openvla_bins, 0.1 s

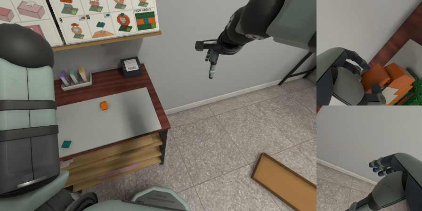R 184 -138 478, 0 61 79, 14 -78 60, 81, tips 13 -10 103, 18 89 104, 3 90 105, -11 90 102. L -569 11 551, 0 61 79, 95 -25 20, 16, tips 14 -19 91, 15 -58 92, 6 -38 53, -8 -36 47. Base. Camera 1399, 0 -61 -79

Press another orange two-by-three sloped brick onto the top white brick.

128 128 128 128 128 128 255 128 128 128 128 128 128 128 128 128 128 128 128 128 130 129 128 128 126 3 129 128 127 128 128 128 128 128 128 127 127 128 128 128 128
